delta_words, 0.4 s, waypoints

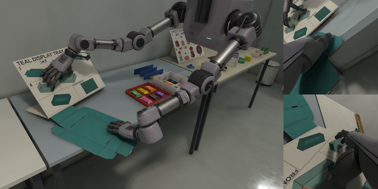R -400 473 958, -35 92 19, -34 6 -94, 96, tips 18 -39 106, 29 132 105, 5 133 105, -19 133 102, -45 125 82. L -38 661 727, -24 95 20, 67 31 -67, 31, tips 56 -104 74, 30 -144 96, 5 -155 100, -20 -145 97, -44 -122 85. Base. Camera 1378, 3 49 87, 100 -6 0

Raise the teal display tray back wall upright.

R left 4 down 13 away 10 ccw 2t487502500i499500501r500499501l500500500 L right 16 down 23 tipnear 3 tipright 5 close 15t500500500i498517515m500530523r501505505l500500500 B500500500
